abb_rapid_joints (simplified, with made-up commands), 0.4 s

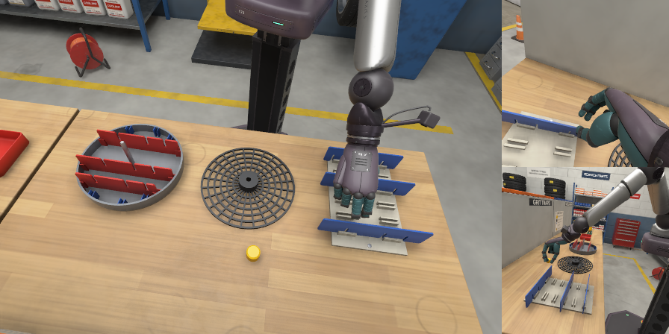R joints -61 60 -23 81 -14 3 66, 544 464 132, 3 26 -97, 99 13 7, 16, tips 15 31 124, 24 62 125, 7 62 126, -10 40 66, -21 39 60. Torso joints 826. Base. Camera 893 352 630, -54 -22 -82, -45 89 5
MoveAbsJ [-61.1,59.5,-23.4,81.4,-13.9,2.7,66.5], v10, fine, tool0;
g_MoveTo 16.1;
Set_thumb [15.1,31.3,124.4];
Set_index [23.7,62.4,125.5];
Set_middle [6.6,62.4,125.7];
Set_ring [-9.9,40.1,66.0];
Set_little [-21.4,38.9,59.6];
Set_torso [825.9];
Set_base [0.0,0.0,0.0];

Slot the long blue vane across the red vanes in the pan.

MoveAbsJ [-53.8,64.3,-12.7,74.3,-19.8,-0.1,58.5], v150, fine, tool0;
g_MoveTo 16.2;
Set_thumb [15.1,30.8,124.4];
Set_index [24.0,62.7,125.5];
Set_middle [6.6,63.2,125.8];
Set_ring [-9.9,40.6,65.5];
Set_little [-20.8,38.8,59.6];
Set_base [-0.1,0.2,0.0];
